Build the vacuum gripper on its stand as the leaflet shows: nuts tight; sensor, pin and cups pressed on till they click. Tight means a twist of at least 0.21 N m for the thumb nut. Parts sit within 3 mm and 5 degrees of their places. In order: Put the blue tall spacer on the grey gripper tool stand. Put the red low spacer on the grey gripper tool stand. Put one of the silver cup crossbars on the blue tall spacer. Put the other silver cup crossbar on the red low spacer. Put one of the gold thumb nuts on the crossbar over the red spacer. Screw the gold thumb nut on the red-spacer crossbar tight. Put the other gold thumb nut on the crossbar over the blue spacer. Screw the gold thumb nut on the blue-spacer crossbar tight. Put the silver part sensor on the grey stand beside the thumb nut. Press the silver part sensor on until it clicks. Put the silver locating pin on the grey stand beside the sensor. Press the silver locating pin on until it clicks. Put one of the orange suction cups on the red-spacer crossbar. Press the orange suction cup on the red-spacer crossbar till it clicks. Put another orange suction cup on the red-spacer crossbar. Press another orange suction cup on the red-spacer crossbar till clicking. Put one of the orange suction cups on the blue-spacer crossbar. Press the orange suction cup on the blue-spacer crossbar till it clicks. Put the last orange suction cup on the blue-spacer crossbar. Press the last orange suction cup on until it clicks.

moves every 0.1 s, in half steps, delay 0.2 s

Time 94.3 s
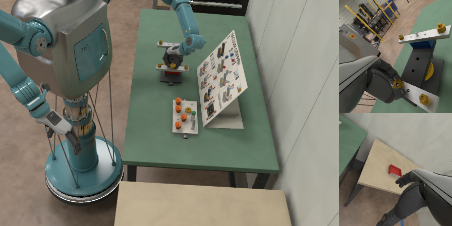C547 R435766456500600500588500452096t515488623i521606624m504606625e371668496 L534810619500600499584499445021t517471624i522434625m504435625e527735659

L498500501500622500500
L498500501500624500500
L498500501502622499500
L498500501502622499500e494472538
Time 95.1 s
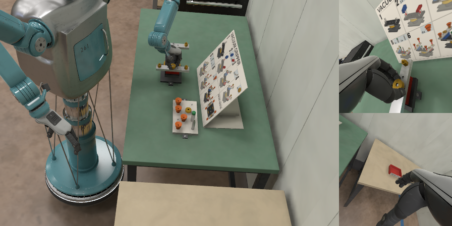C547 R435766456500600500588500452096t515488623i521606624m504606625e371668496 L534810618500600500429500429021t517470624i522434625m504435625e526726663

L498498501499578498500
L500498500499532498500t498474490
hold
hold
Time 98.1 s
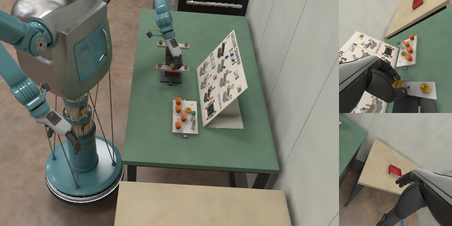C547 R435766456500600500588500452096t515488623i521606624m504606625e371668496 L533810618500600500437500578024t521471624i522433625m504432625e503730701

Lt496512500i499489500m500493500
Lt497506500i499495500
hold
hold
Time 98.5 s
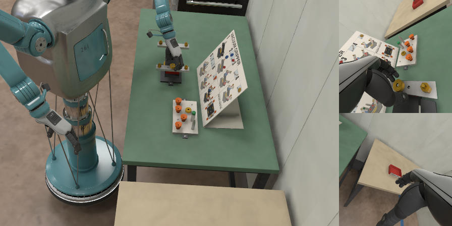C547 R435766456500600500588500452096t515488623i521606624m504606625e371668496 L534810619500600500437500578046t517483624i521422625m504424625e503730701

Lt499500500
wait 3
L500496500
L502476492500492500500
L508456482500482500500
L517458458500460500500
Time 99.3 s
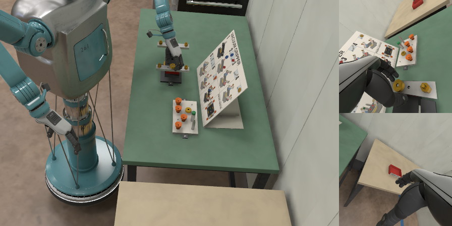C547 R435766456500600500588500452096t515488623i521606624m504606625e371668496 L534809619500600500437500578046t515484624i521422625m504423625e503730702

L525472436500438500500
L532490423500426500500
L533502422500422500500
L531514422499422498500
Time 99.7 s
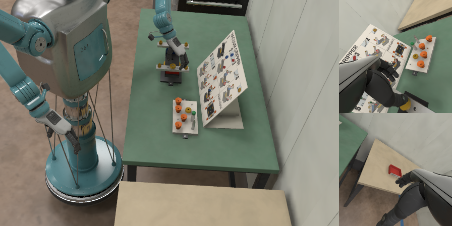C547 R435766456500600500588500452096t515488623i521606624m504606625e371668496 L538801609500600500415500552046t515484624i521422625m504423625e511729694

L531520422501424497500
L531528422502424499500
L531534422500424500500
L531540422499424498500
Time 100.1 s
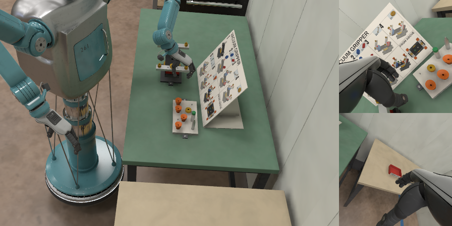C547 R435766456500600500588500452096t515488623i521606624m504606625e371668496 L544804595500600500400500505046t515484624i521422625m504423625e525733666

L530546425499424498500
L525556432500432500500
L525564439500440500500
L519566454501454497500
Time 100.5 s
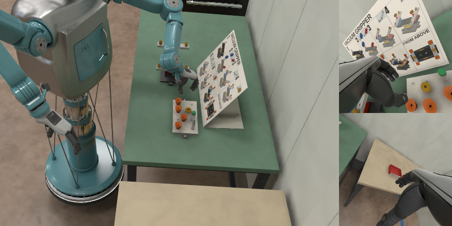C547 R435766456500600500588500452096t515488623i521606624m504606625e371668496 L551813576499600500416499446046t515484624i521422625m504423625e526742636

L510564473501472497500
L506548490499488498500
L503524498
hold
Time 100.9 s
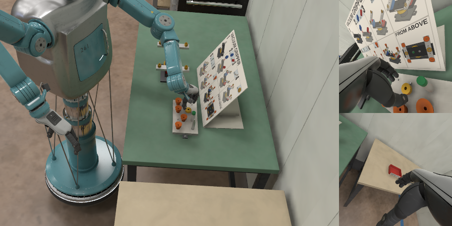C547 R435766456500600500588500452096t515488623i521606624m504606625e371668496 L554825568499600501435500424046t515484624i521422625m504423625e517752614

hold
hold
L503514501t500495500i500505500m500506500
L504528500t500489500i500510500m500511500
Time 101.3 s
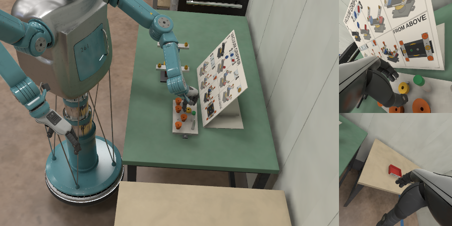C547 R435766456500600500588500452096t515488623i521606624m504606625e371668496 L554828568500600500436500424046t515484624i521422625m504423625e516753613

L503530501t500488500i500511500m500512500
L502522499t500491500i500509500m500505500
L500512500t500501500i500503500m500503500
L500506500t500498499m500502499
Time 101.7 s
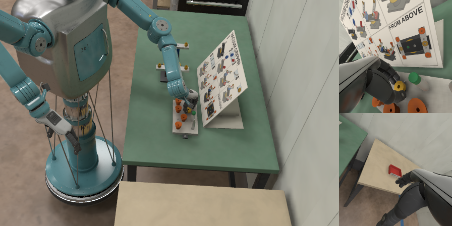C547 R435766456500600500588500452096t515488623i521606624m504606625e371668496 L554833568500600500435500424027t515474624i521432625m504434625e514756611

Lt501486496i500507498m500506498
Lt502475492i499514496m500509497
Lt503472490i499516494m500510496
L500496500t502476492i499514495
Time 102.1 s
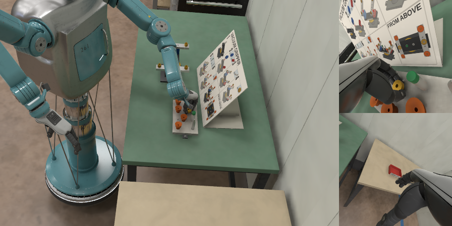C547 R435766456500600500588500452096t515488623i521606624m504606625e371668496 L555834568500600500435500424023t516472624i521435625m504434625e513756610

L499480503t501484495i500510497m501508497
L500458507500494500500t501485496i500509498m501508498
L496438528500472500500t500486496i500508498m501507498
L490428550500448500500
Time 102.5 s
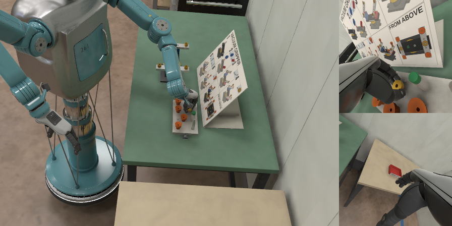C547 R435766456500600500588500452096t515488623i521606624m504606625e371668496 L554832568500600500436500423022t516472624i521436624m504435625e514756611

L486432566500434500500
L483442575501426502500e528462544
L484450579501422502500e530448543
L484454579501422502500e529442546
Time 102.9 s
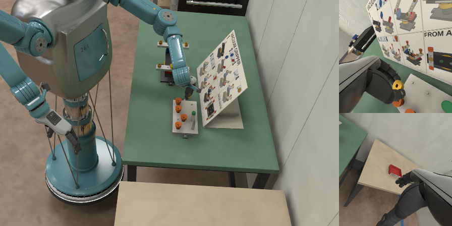C547 R435766456500600500588500452096t515488623i521606624m504606625e371668496 L552818579501600499469499405022t515472624i521436625m504434625e520750619

L483458577501422502500e526442552
L483462577501422502500i499507498e522440557
L484464579502422503500t500487497e516440563
L484466579502422503500e510454573
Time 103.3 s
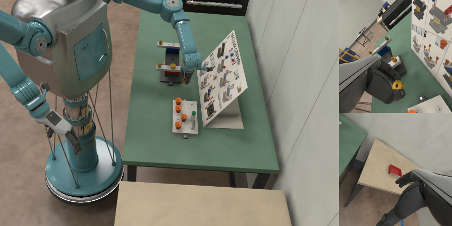C547 R435766456500600500588500452096t515488623i521606624m504606625e371668496 L549809595501600499524499403022t515472624i521436625m504434625e526739630

L481468578501422502500e505472588
L481470578501422502500
L484472579499422503500
L484476579499422503500
